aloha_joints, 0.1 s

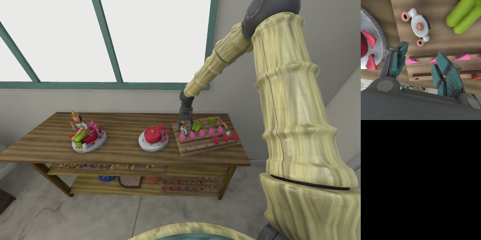R joints 134 18 9 100 -30 -38 45, 763 -278 116, 0 2 -100, -45 -89 -2, 62. Torso joints 639. Base. Head -19 38. Camera 132 -28 701, 75 -26 -61, -32 -95 0
[2.334, 0.308, 0.164, 1.751, -0.517, -0.662, 0.781, 0.55, 0.639, 0.000, 0.000, 0.000, -0.329, 0.660]

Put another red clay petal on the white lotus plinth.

[2.382, 0.391, 0.117, 1.825, -0.599, -0.655, 0.677, 0.55, 0.640, 0.000, 0.000, 0.000, -0.328, 0.660]
